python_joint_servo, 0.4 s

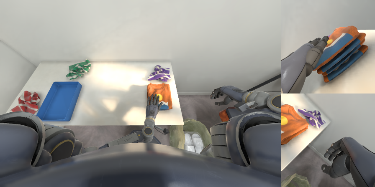R joints 101 27 -44 122 57 -110 -32, 302 -407 263, 0 0 -100, 99 17 0, 18, tips 15 30 124, 21 63 125, 4 63 125, -13 64 122, -28 66 109. L joints -11 -9 -56 83 -77 -53 88, 331 -103 46, 48 -12 -87, -84 21 -50, 30, tips 56 -104 75, 26 -144 97, 4 -153 102, -17 -145 97, -40 -123 85. Torso joints 687. Base. Head 0 62. Camera 96 -2 729, 47 0 -88, 0 -100 0
right.servo_j([1.771, 0.478, -0.760, 2.122, 1.003, -1.913, -0.560])
right.gripper.move(0.018)
right.move_thumb(0.015, 0.030, 0.124)
right.move_index(0.021, 0.063, 0.125)
right.move_middle(0.004, 0.063, 0.125)
right.move_ring(-0.013, 0.064, 0.122)
right.move_little(-0.028, 0.066, 0.109)
left.servo_j([-0.200, -0.155, -0.973, 1.447, -1.350, -0.917, 1.529])
left.gripper.move(0.030)
left.move_thumb(0.056, -0.104, 0.075)
left.move_index(0.026, -0.144, 0.097)
left.move_middle(0.004, -0.153, 0.102)
left.move_ring(-0.017, -0.145, 0.097)
left.move_little(-0.040, -0.123, 0.085)
torso.move(0.687)
base.move(0.000, 0.000, 0.000)
head.move(-0.001, 1.081)

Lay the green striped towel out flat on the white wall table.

right.gripper.move(0.019)
right.move_index(0.021, 0.064, 0.125)
right.move_middle(0.004, 0.064, 0.126)
left.servo_j([-0.210, -0.122, -0.986, 1.344, -1.385, -0.917, 1.640])
left.move_ring(-0.017, -0.145, 0.098)
